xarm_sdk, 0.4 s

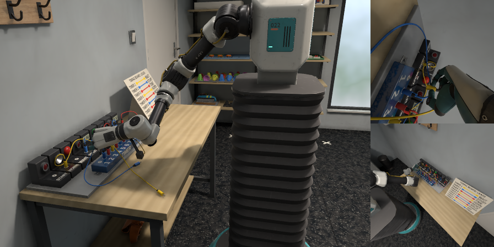R 184 -684 836, -54 -73 -42, 81 -59 0, 1, tips 18 35 106, 20 57 108, 7 45 62, -10 43 55, -22 42 51. Base. Camera 1144 -62 1307, -91 -24 -34, -24 97 -3
arm.set_servo_cartesian([183.8, -683.6, 836.0, 179.9, 65.0, 53.6])
arm.set_gripper_position(11)
arm.move_thumb(17.8, 34.6, 105.8)
arm.move_index(19.7, 56.5, 107.8)
arm.move_middle(6.6, 45.2, 62.4)
arm.move_ring(-9.7, 43.2, 55.4)
arm.move_little(-21.8, 42.0, 50.8)
base.move(0.0, 0.0, 0.0)

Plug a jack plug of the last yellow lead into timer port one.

arm.set_servo_cartesian([184.0, -685.0, 827.3, 177.2, 65.1, 51.2])
arm.set_gripper_position(3)
arm.move_thumb(18.3, 42.8, 101.1)
arm.move_index(20.5, 47.7, 103.3)
arm.move_middle(6.7, 44.7, 62.6)
arm.move_ring(-9.9, 42.7, 55.4)
arm.move_little(-21.4, 41.8, 51.3)
